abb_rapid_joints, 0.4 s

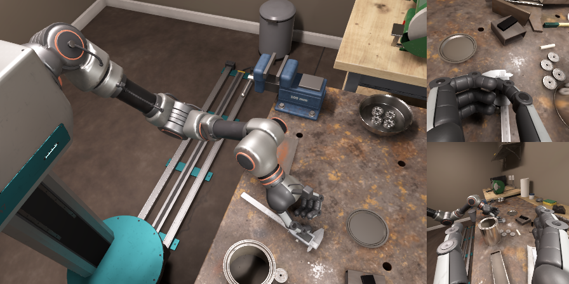R joints 35 27 -2 100 104 -77 52, 642 -191 256, 22 97 -7, 97 -23 -10, 126, tips 0 -75 145, 23 74 147, 0 74 147, -23 74 147. L joints 28 17 -10 93 -150 72 -99, 708 193 41, 68 -26 -69, -36 -93 0, 0, tips 0 0 145, 23 -11 108, 0 -11 108, -23 -11 108. Torso joints 708. Camera 680 -129 813, -30 50 -81, 91 40 -9
T_ROB_R: MoveAbsJ [35.1,26.8,-2.1,100.5,104.1,-77.1,51.7], vmax, fine, tool0;
T_ROB_R: g_MoveTo 126.1;
T_ROB_R: Set_thumb [0.0,-75.3,145.1];
T_ROB_R: Set_index [23.0,73.6,146.7];
T_ROB_R: Set_middle [0.0,73.6,146.7];
T_ROB_R: Set_ring [-23.0,73.6,146.7];
T_ROB_L: MoveAbsJ [28.1,17.3,-9.8,93.4,-150.3,72.0,-98.8], vmax, fine, tool0;
T_ROB_L: g_MoveTo 0.0;
T_ROB_L: Set_thumb [0.0,0.5,144.9];
T_ROB_L: Set_index [23.0,-10.8,108.2];
T_ROB_L: Set_middle [0.0,-11.5,108.0];
T_ROB_L: Set_ring [-23.0,-10.7,108.2];
Set_torso [707.9];

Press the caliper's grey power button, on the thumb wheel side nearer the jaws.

T_ROB_R: MoveAbsJ [35.1,26.8,-2.1,100.4,104.1,-77.1,51.7], vmax, fine, tool0;
T_ROB_L: MoveAbsJ [27.4,17.3,-10.0,92.4,-150.3,70.2,-99.3], vmax, fine, tool0;
T_ROB_L: Set_thumb [0.0,0.0,144.0];
T_ROB_L: Set_index [23.0,-10.9,108.9];
T_ROB_L: Set_middle [0.0,-12.0,108.4];
T_ROB_L: Set_ring [-23.0,-10.9,108.9];
